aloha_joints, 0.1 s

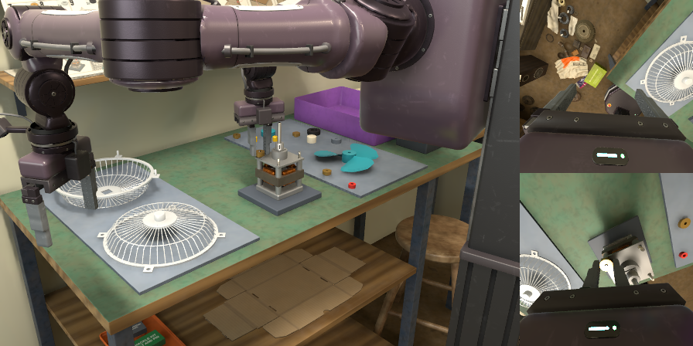R joints 97 25 -111 96 -71 4 17, 470 -87 128, 0 0 -100, -58 -81 0, 23. L joints 114 76 -118 93 -84 5 125, 443 462 197, 0 0 -100, 33 -95 0, 110. Torso joints 778. Base. Camera -218 866 589, 54 -74 -41, -81 -58 -1
[1.990, 1.321, -2.067, 1.624, -1.471, 0.096, 2.187, 1.00, 1.688, 0.433, -1.943, 1.678, -1.233, 0.074, 0.289, 0.21, 0.778, 0.000, 0.000, 0.000]

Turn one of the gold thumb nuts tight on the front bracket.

[1.987, 1.319, -2.069, 1.623, -1.467, 0.095, 2.188, 1.00, 1.683, 0.433, -1.943, 1.673, -1.231, 0.070, 0.746, 0.00, 0.779, 0.000, 0.000, 0.000]
